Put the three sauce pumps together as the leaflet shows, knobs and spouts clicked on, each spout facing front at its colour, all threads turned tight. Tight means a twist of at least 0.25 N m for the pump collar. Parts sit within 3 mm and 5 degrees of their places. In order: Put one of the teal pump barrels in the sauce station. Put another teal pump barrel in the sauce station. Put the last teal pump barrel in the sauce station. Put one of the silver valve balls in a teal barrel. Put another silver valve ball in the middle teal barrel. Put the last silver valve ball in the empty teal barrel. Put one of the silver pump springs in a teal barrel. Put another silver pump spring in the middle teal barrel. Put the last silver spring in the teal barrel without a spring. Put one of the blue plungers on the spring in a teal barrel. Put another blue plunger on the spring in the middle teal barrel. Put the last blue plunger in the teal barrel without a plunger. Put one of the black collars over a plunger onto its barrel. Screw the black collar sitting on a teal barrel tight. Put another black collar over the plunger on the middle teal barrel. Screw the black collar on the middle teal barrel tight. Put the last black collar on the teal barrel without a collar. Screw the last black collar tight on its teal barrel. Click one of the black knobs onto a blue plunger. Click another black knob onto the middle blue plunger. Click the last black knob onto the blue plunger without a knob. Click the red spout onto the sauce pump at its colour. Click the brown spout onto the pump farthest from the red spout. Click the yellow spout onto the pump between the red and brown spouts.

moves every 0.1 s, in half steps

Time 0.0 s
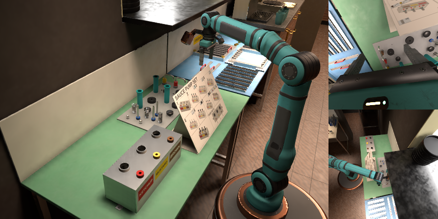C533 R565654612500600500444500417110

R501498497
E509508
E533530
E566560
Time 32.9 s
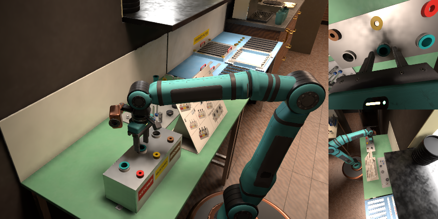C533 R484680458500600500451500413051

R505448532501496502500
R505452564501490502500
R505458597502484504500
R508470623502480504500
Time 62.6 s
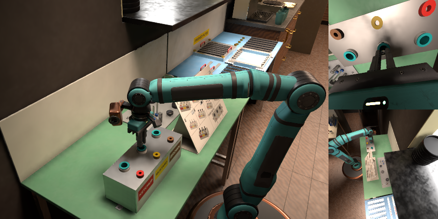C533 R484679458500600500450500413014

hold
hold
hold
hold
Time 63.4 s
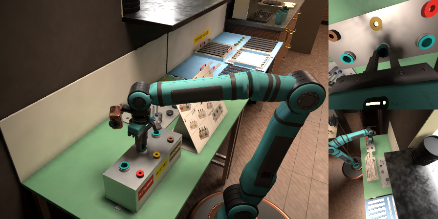C533 R484682458500600500450500413028

R502496499
R500484500
R502468503499498498500
R501458518498494497500
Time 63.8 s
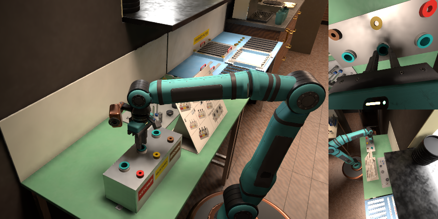C533 R484680458500600500450500413028

R499456535496488493500
R496466566494478487500
R496480592492470481506
R496496614491464479500
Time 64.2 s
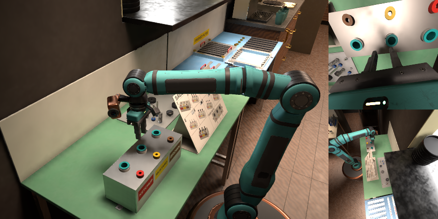C533 R483674466506600497459500409034

R498506623491460476500
R501516630494458474500
R504524631496458472500
R507530632497458472500
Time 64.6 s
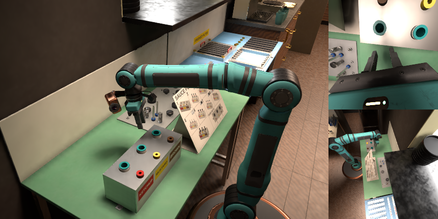C533 R483676487520598496481500402034

R512534630498458471500
R516538629500456470500
R522544628502456471500
R528554624505456471500
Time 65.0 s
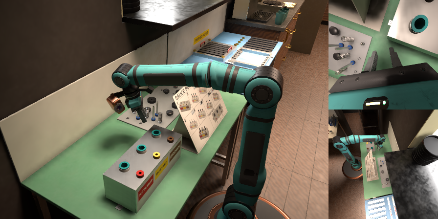C533 R485684510537593502508499400034

R538560620505458471500
R544568614506458474500
R547574605508460476500
R542572585508466481500
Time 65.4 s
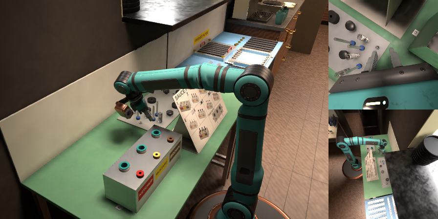C533 R492695528548586514530499404034

R535566565506474485500
R522554540506484489500
R515538523505490494500
R508522509
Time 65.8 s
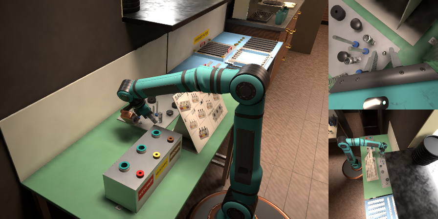C533 R495704535552583521538500408034

hold
hold
hold
hold
R501514498
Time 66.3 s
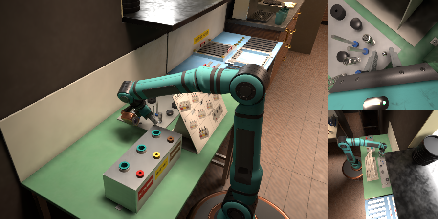C533 R495704535552583522539500408034

R500528500
R500540500
R500544500
R500538500
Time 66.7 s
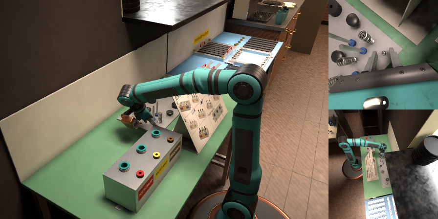C533 R495709535552583522539500408034

R500528500
hold
hold
hold
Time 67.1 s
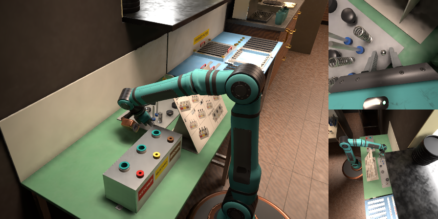C533 R495714535552583522539500408034

R501498498499500502466
hold
hold
R503500500500500500500
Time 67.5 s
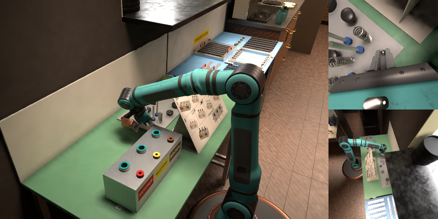C533 R495713535551583522539500408014

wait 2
R503484500
R503466497500502500500
R500438484499508504500
R501416469496518510500
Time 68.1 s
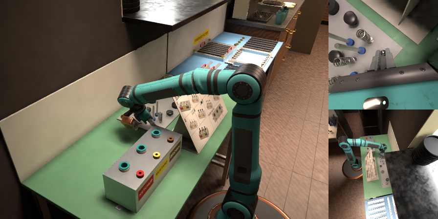C533 R495709535551583521538500407014

R498404451494526516500
R499402439493534520500
R498408432494538523500
R498418429494540525500
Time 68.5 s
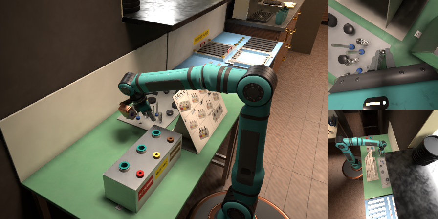C533 R494696527546588512525500403014

R498424426496540527500
R500432423497540527500
R502438421499540525500
R503446420499540525500
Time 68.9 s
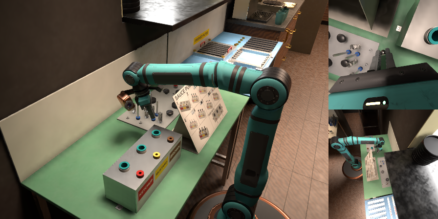C533 R494684516534594501502501400014

R506452418501540526500
R508460415503540527500
R512468413503540527500
R512476412505538526500
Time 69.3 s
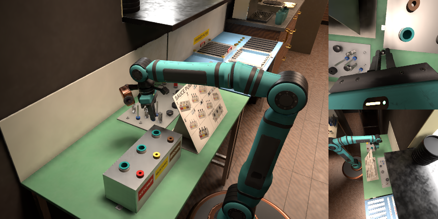C533 R495677503520598497480501402014

R514484417506538525500
R516490421507536522500
R516500433508530519500
R514510444508524515500
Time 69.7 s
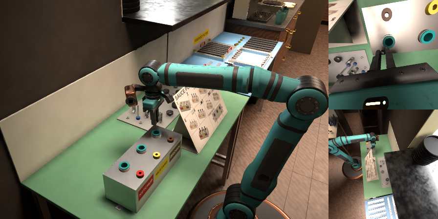C533 R497675488505600498458500409014

R511524461505518512500
R509532476
R506534487500506504500
R503528493
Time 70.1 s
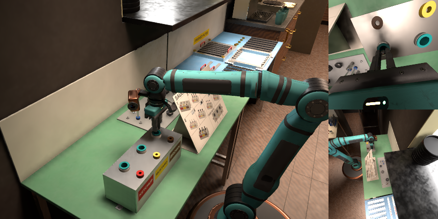C533 R498680483500600500451500413014

hold
R502506499
hold
hold
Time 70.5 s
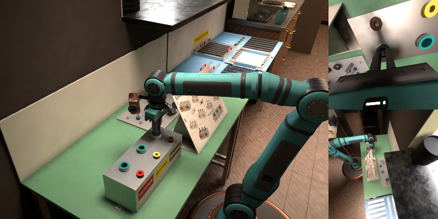C533 R498682483500600500450500413014

hold
R502498499500500500514
hold
hold
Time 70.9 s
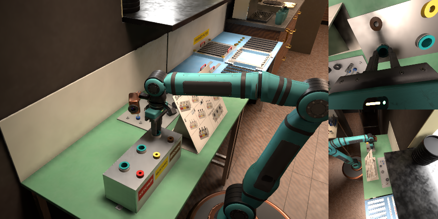C533 R498682483500600500450500413028

hold
R502490499
R501476502
R496462509
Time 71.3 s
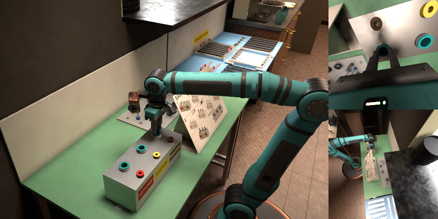C533 R498680483500600500450500413028

R488454523500498500500
R477458549499496498500
R468468582499494498500
R462482611499494498514
